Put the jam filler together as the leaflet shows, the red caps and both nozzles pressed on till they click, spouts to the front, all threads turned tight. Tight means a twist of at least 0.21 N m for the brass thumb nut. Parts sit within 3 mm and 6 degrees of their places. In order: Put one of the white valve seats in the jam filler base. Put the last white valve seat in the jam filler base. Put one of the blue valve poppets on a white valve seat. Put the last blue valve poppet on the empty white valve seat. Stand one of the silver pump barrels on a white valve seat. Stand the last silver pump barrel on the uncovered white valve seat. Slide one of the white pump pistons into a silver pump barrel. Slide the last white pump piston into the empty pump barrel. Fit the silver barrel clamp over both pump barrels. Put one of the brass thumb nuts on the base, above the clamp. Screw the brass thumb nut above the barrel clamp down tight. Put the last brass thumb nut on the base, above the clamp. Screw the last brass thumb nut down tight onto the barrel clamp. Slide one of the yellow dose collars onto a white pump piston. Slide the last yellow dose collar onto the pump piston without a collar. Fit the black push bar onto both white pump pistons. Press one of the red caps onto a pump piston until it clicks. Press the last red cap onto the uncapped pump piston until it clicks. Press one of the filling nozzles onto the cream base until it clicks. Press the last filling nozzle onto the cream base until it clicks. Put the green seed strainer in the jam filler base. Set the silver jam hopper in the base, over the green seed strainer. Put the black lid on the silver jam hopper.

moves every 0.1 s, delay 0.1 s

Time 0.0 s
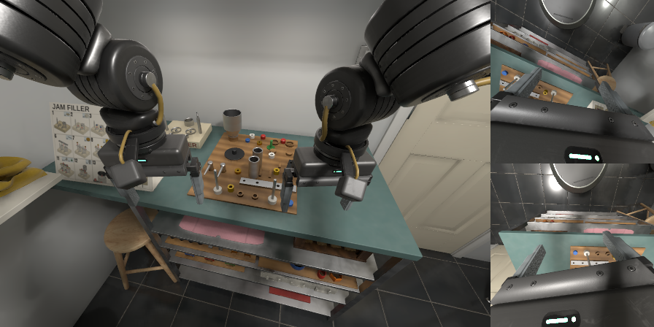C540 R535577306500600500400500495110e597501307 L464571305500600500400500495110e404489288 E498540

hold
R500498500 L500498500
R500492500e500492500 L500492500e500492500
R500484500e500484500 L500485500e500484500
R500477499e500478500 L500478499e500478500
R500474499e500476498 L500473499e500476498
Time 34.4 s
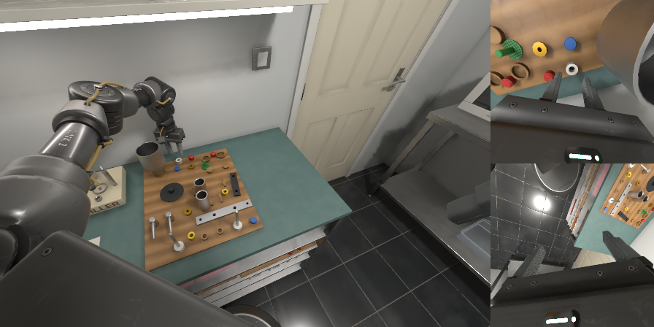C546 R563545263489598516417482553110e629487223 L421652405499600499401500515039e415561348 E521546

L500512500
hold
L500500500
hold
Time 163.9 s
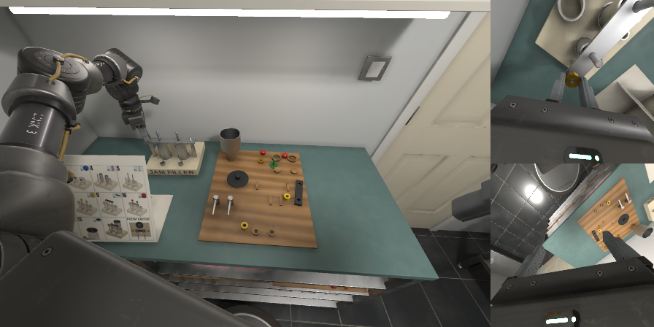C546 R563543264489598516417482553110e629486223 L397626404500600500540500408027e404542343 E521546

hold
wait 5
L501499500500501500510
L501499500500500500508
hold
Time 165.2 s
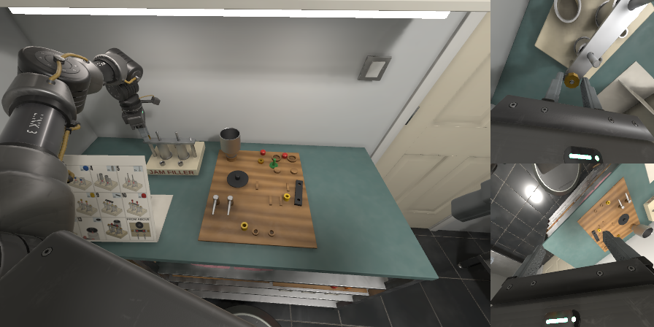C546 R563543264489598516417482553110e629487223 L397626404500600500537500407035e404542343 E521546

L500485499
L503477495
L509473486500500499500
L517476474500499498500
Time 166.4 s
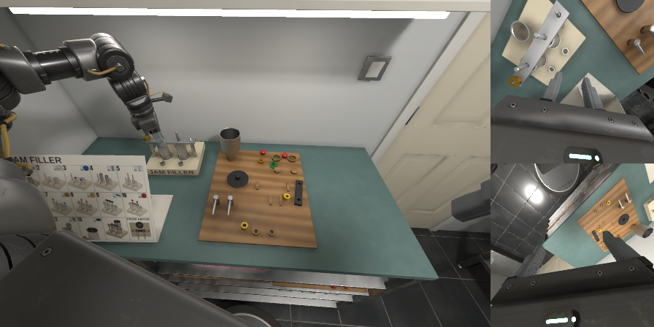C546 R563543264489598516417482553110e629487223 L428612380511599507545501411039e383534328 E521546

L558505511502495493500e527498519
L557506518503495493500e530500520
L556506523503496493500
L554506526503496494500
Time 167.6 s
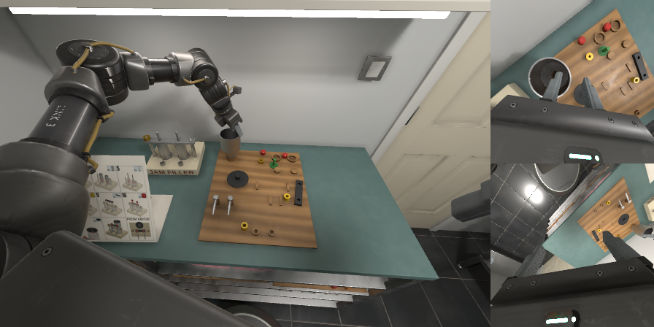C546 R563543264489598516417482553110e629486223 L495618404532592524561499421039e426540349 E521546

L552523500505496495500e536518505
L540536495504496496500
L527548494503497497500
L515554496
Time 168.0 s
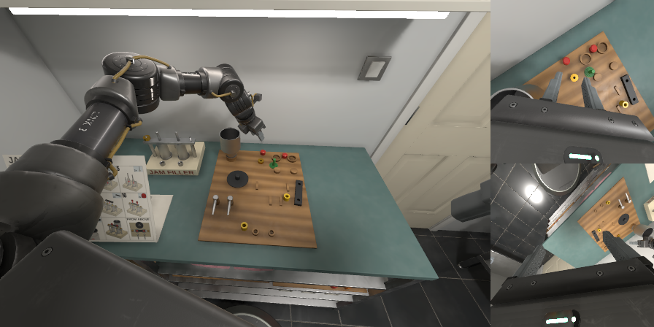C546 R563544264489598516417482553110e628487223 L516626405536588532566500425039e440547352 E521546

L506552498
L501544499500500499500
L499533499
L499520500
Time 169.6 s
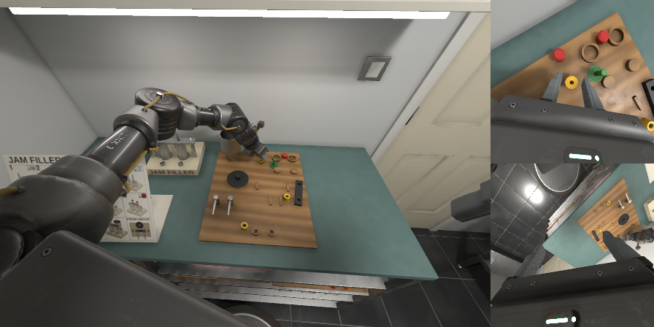C546 R563544264489598516417482553110e629487223 L519651404537587533567500426039e446564351 E521546

L500516496
L500519496
L500516499501500500500
L499510500
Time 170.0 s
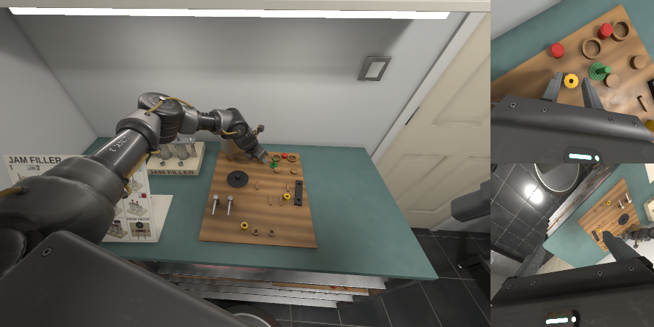C546 R563544264489598516417482553110e629487223 L519656403537587533567500425039e446568351 E521546

hold
hold
L500499500500500500479
hold
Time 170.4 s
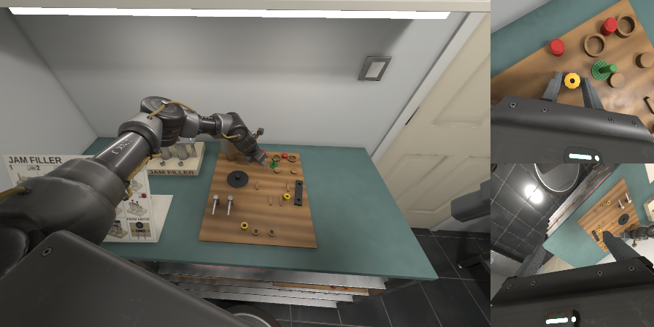C546 R563544264489598516417482553110e629487223 L519659403537587534567500425039e447569351 E521546

hold
hold
hold
hold
L500490500
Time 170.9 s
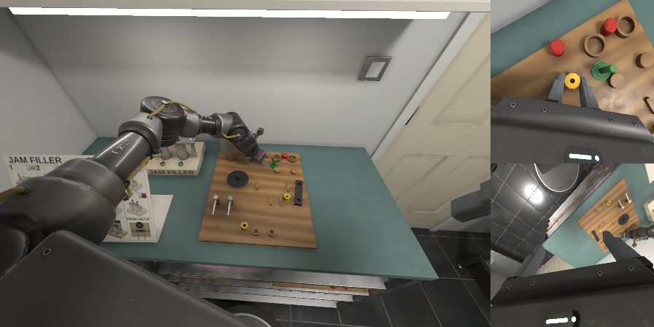C546 R563544264489598516417482553110e629487223 L519659403537587533567500425027e447569351 E521546

L500479500
L500465500
L500457499
L500448500e492463502
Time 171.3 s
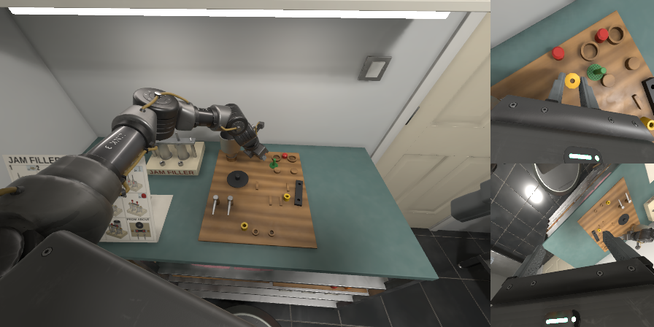C546 R563544264489598516417482553110e629487223 L519649403537586534567500426027e445564351 E521546

L497445500
L487447500500501500500
L477453500499502500500
L463462501499503500500
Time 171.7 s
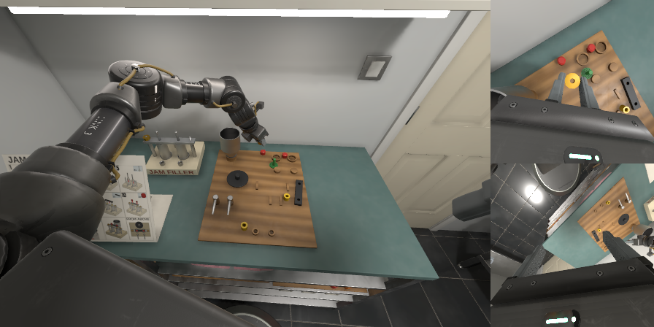C546 R563543264489598516417482553110e628486223 L516627403537586534566501425027e439550352 E521546

L453472500499504500500
L447482500500505500500
L444487501500505500500
L443493501500505500500
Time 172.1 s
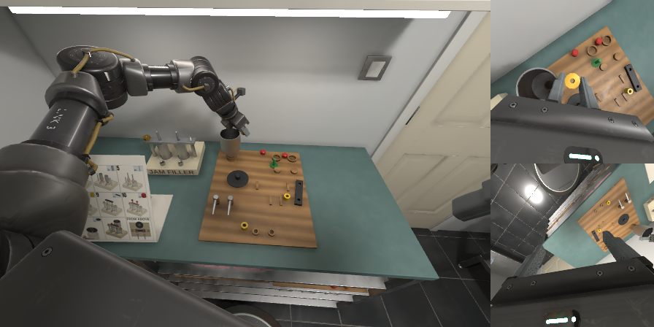C546 R563543264489598516417482553110e629487223 L497616403539586531562501421027e422542349 E521546

L444497500499505500500
L443499501500505500500e458498483
L443500501500505500500
L444501501500505500500
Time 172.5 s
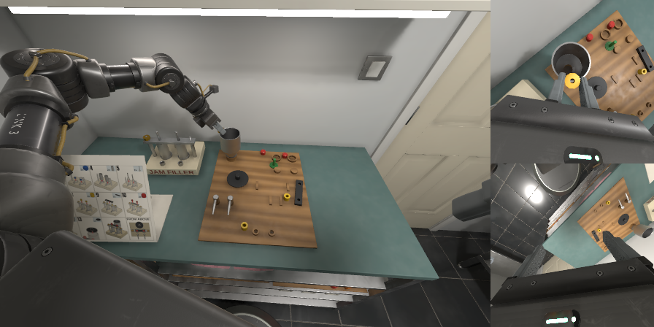C546 R563543264489598516417482553110e629487223 L474615403542586528556500417027e403541342 E521546

L445501500500504500500
L449503500500504500500
L455505500500504501500
L466507501
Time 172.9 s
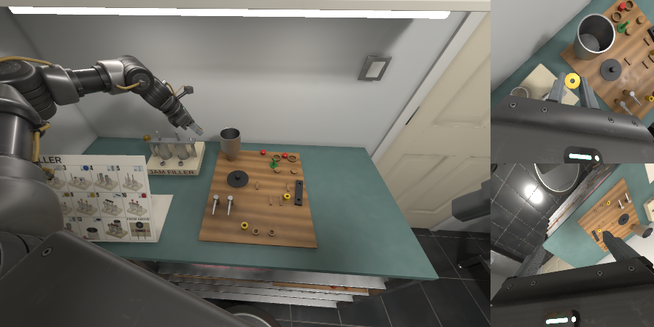C546 R563543264489598516417482553110e629487223 L452616403543586526550500414027e389543335 E521546

L478507501500502500500
L489505500
hold
hold
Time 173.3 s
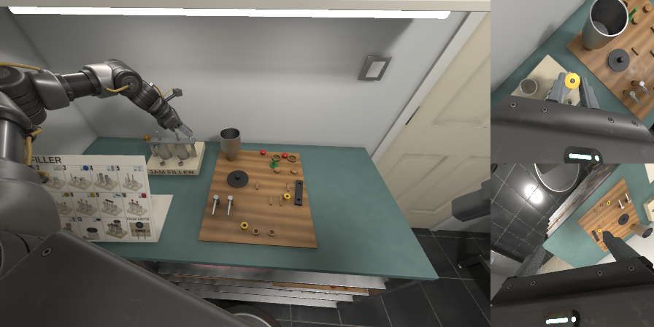C546 R563543264489598516417482553110e629487223 L444619403544586525548500412027e385544332 E521546

hold
L500500500
L500501500
L500504500
L500507501499499501500
L500510501
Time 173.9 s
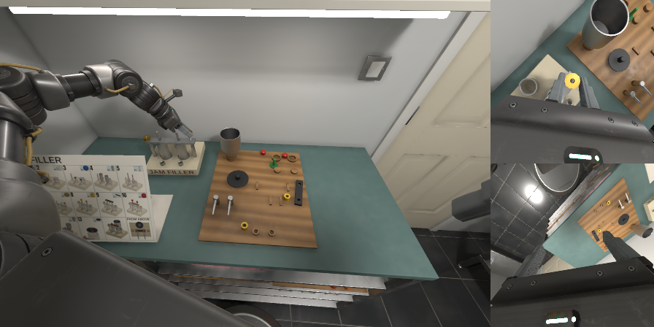C546 R563543264489598516417482553110e629487223 L444620403544587524548500413027e385545332 E521546

L500511500
L500510500
L500509500
L500506500
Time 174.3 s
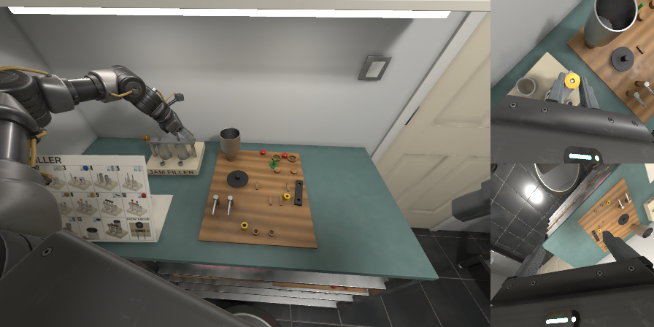C546 R563543264489598516417482553110e629487223 L443624404543587524549500413027e386546333 E521546

L500502500
hold
hold
hold
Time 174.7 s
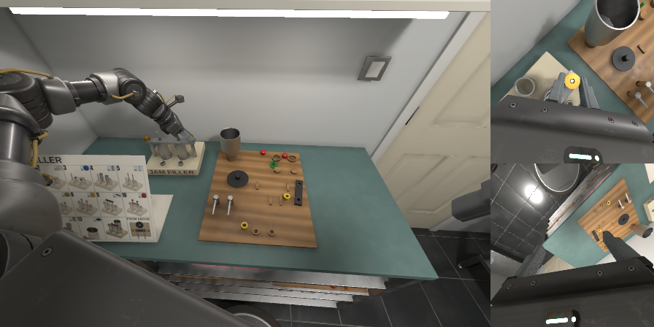C546 R563543264489598516417482553110e629487223 L443625404543587524549500413027e386547333 E521546

L500502500500500500510
L500502500500500500508
hold
hold
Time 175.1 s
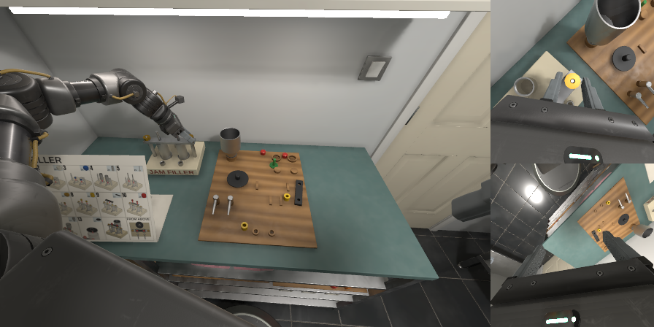C546 R563543264489598516417482553110e629487223 L443625404543587524549500413035e386547333 E521546

L500500499498500503500
L500501499495500509500
L500501500492501514500
L500501501491500517500
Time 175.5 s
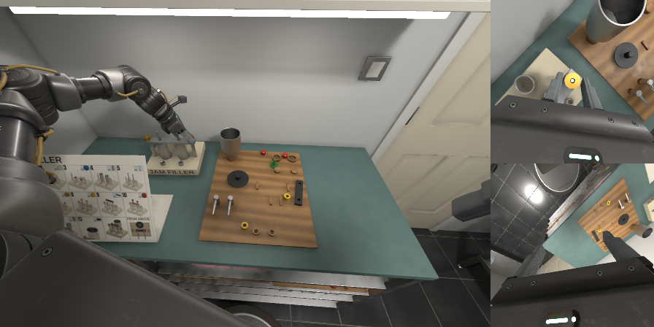C546 R563543264490598516417482553110e629487223 L444626404536591520549500413035e389546335 E521546

L500501500491500517500
L499501499491500517500
L498501498491500517500
L498500499491500517500
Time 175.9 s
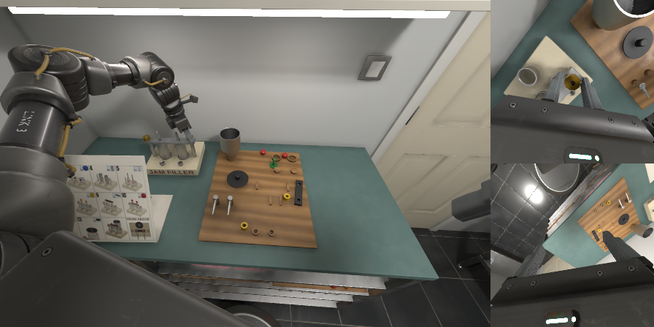C546 R563543264489598516417482553110e629486223 L443626403514599508549500413035e405540343 E521546

L499499500493500513500
hold
hold
hold
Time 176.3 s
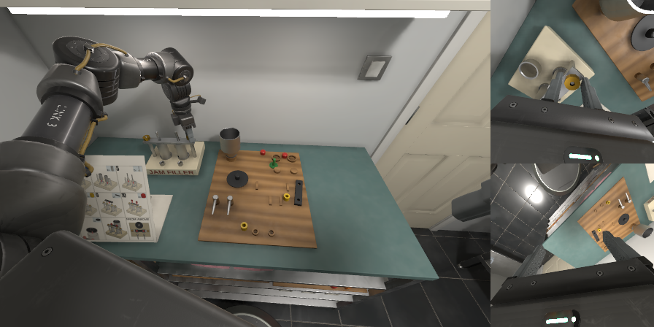C546 R563543264489598516417482553110e628486223 L442626403500600500549500413035e420539348 E521546

L499500499
L500500499500496501500
L501500500500478501500
L501500500500459500500e500504501
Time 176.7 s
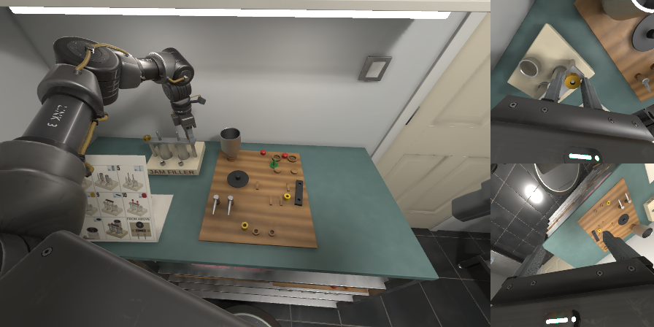C546 R563543264489598516417482553110e629487223 L443626403499600500553500415035e421539348 E521546

L500500500500449500500
L499500500500446500500
L499500500501446500500e498504500
L500500500501446500500e500498500
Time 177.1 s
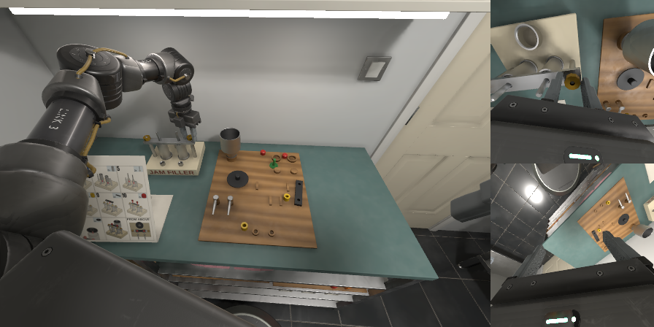C546 R563543264489598516417482553110e629487223 L443626403500600500598500481035e421542349 E521546

L501499500500446500500
L501499500500446500500e501499500
L500500500500445500500
L500500500500446501500e501500500
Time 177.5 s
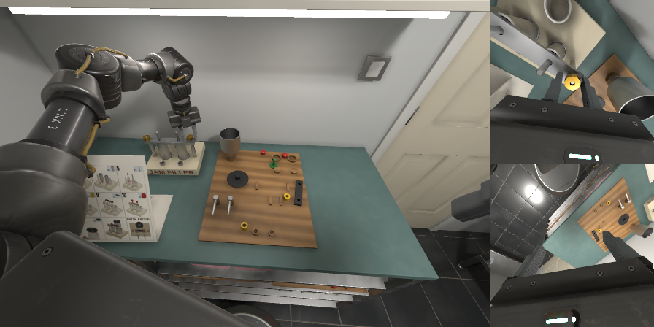C546 R563543264489598516417482553110e629486223 L442626403500600500589500546035e421541349 E521546

L500500499500446501500
L500500500500446500500e501498500
L500500500500445500500
L500499500500445500500e500500500
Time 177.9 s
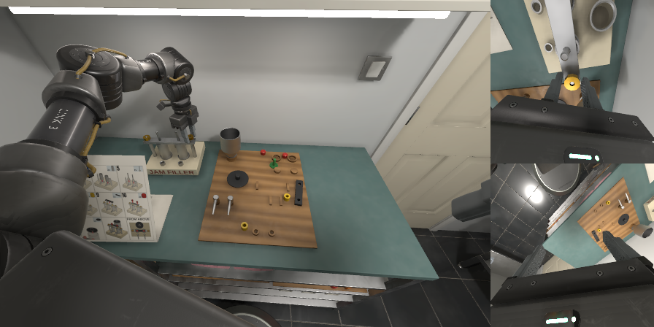C546 R563543264489598516417482553110e629486223 L442626403500600499531501595035e421542349 E521546

L500500500501446500500e500497500
L500500499500446500500
L500500499500446500500e500499500
L500500500500445500500e501498500
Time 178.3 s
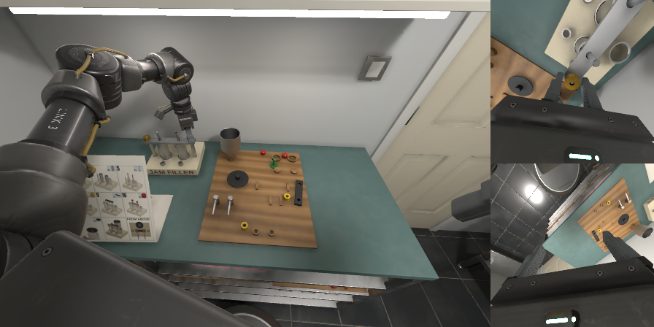C546 R563543264489598516417482553110e629487223 L443626403500600499447500585035e421542349 E521546

L500500500500446501500
L500500500500446501500e501500500
L500500500501445500500
L500499500501445500500e500498500
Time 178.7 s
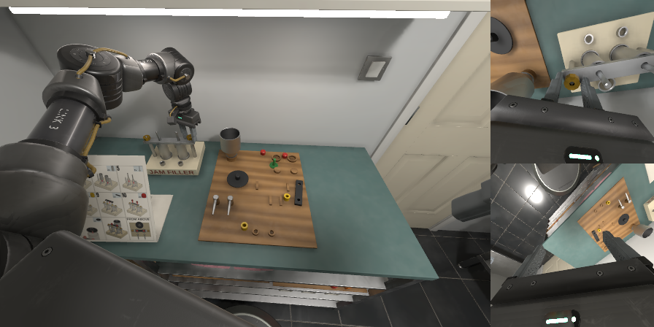C546 R563543264489598516417482553110e629487223 L443626403499600500403499524035e421542349 E521546

L499500499500446500500
L500499500500449500500
L500500500500467500500
L500500500500487500500
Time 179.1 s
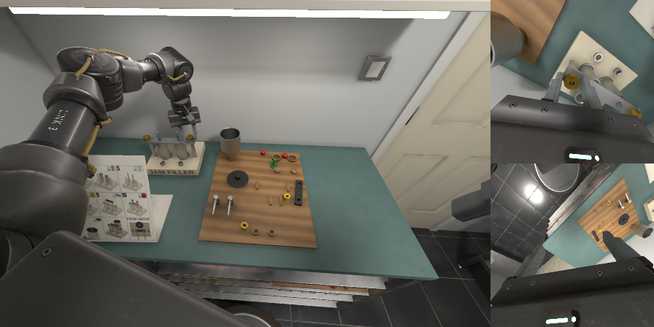C546 R563543264489598516417482553110e629487223 L443626403499600500409499459035e421543349 E521546

hold
hold
hold
L501500500500500500482
hold
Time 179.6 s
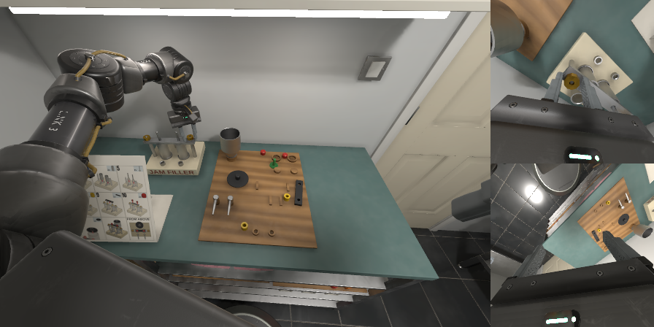C546 R563543264489598516417482553110e629487223 L443626403499600499410499457035e421543349 E521546

hold
hold
hold
hold
L500500500500512500500
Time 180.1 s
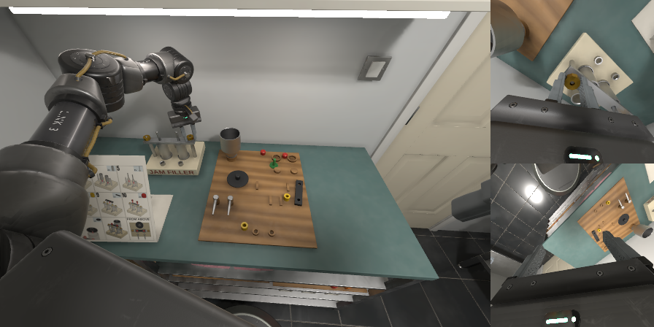C546 R563543264489598516417482553110e629487223 L443626403499600499410499457028e421544349 E521546

L500500500500533500500
L500500500500550500500e499489498
L500500500500556500500
L500500500500556500500
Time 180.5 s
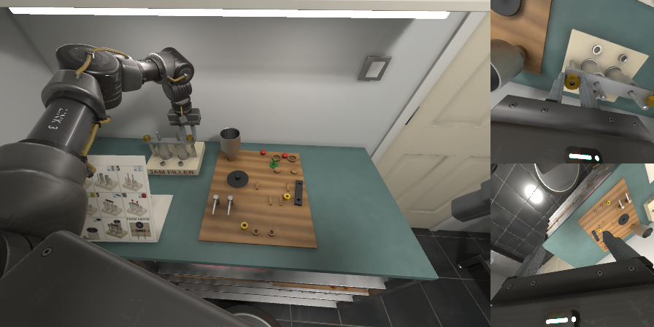C546 R563543264489598516417482553110e629487223 L443626403499600500400499506027e421542349 E521546

L500500500499555500500
L500500500499555500500
L500500500499556500500
L500500500500556500500e499497499
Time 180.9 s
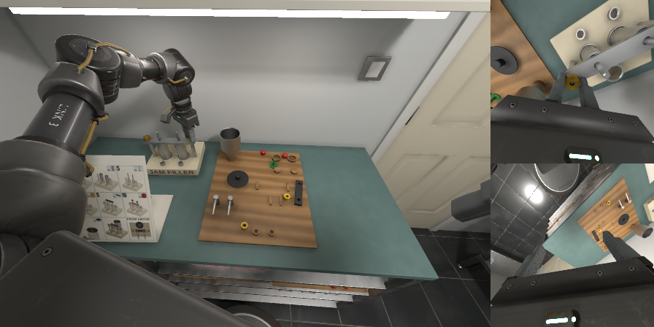C546 R563543264489598516417482553110e629487223 L443626403499600500434500575027e422538348 E521546

L499500500500556500500e498502500
L499499500499556500500
L499499500499556500500e500500500
L500499500499556500500
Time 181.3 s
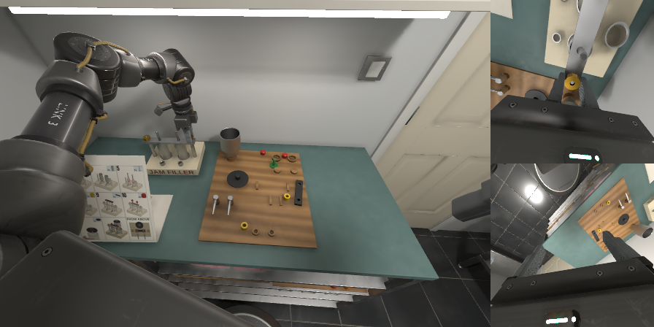C546 R563543264489598516417482553110e629487223 L443626403499600500508500600027e422537348 E521546

L500499500500556500500e500500500
L500499500500557500500
L500499500499557500500e500502500
L499499500499556500500
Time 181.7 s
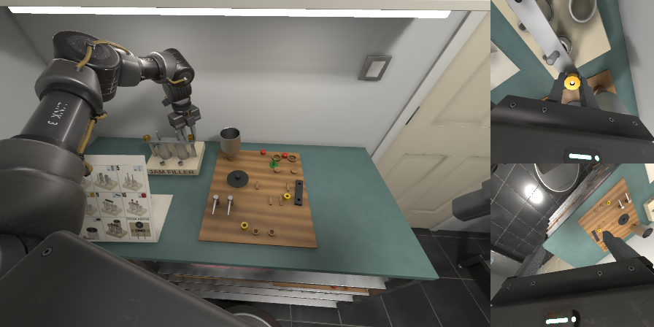C546 R563543264489598516417482553110e629486223 L443626403499600500583501556027e422537348 E521546

L500499500500556500500e501501501
L500499500500556500500e499502500
L500499500500556500500
L500499500500557500500e500499500
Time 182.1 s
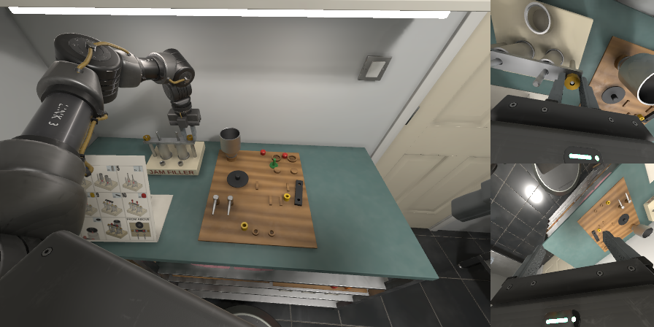C546 R563543264489598516417482553110e629487223 L443626403499600500599501489027e422538348 E521546

L500499500500556500500e499501500
L500499500499557499500
L500499500499556500500e501500500
L500499500500556500500e499501500
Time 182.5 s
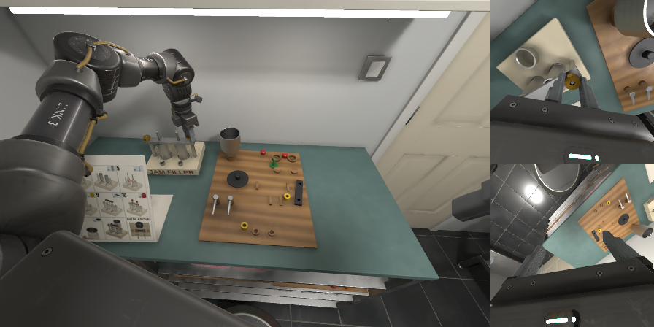C546 R563543264489598516417482553110e629487223 L443626403499600500553500415027e422537348 E521546

L500499500500556500500
L500499500500544500500e500499500
L500499500500523500500
hold
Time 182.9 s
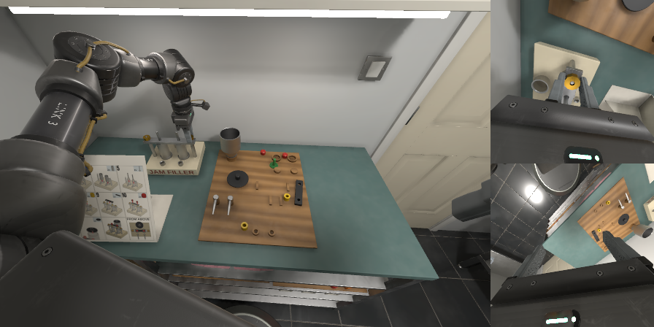C546 R563543264489598516417482553110e629487223 L443626403499600500499500400027e422537348 E521546

L500499500500501500500
hold
L500499500500500500510
L500499500500500500508
hold
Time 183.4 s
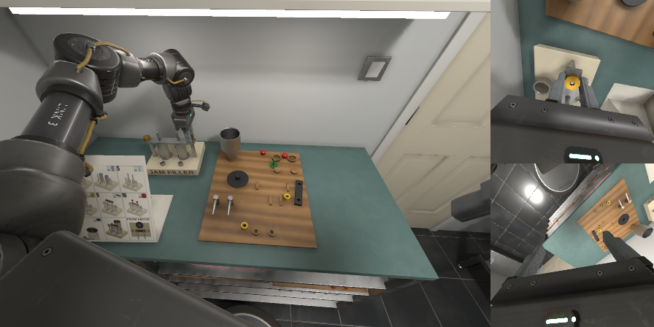C546 R563543264489598516417482553110e629487223 L443626403499600500496500400031e422537348 E521546

hold
L500500499500496500500
L500500499500478500500
L500500500500458500500
